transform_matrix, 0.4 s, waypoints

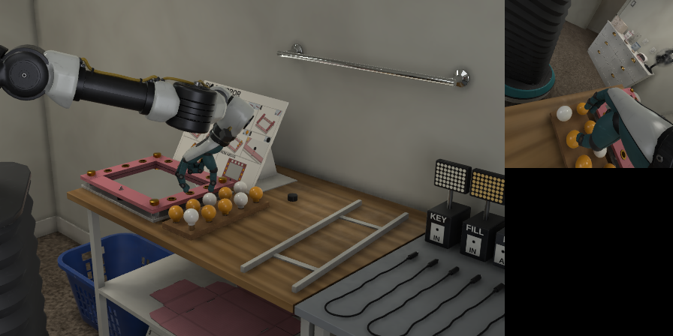R 314 -550 126, 0 0 -100, 30 96 0, 49, tips 15 15 125, 24 78 126, 7 79 126, -10 40 66, -22 39 59. Base. Camera -1367 -334 779, 92 -20 -34, -21 -98 -1
matrix: -0.955 0.296 0.004 0.314 0.296 0.955 0.002 -0.550 -0.003 0.003 -1.000 0.126; gripper: 0.049; thumb: 0.015 0.015 0.125; index: 0.024 0.078 0.126; middle: 0.007 0.079 0.126; ring: -0.010 0.040 0.066; little: -0.022 0.039 0.059
base: 0.000 0.000 0.000

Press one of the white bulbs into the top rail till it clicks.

matrix: -1.000 -0.008 0.000 0.286 -0.008 1.000 0.005 -0.525 0.000 0.005 -1.000 0.120; ring: -0.010 0.040 0.065
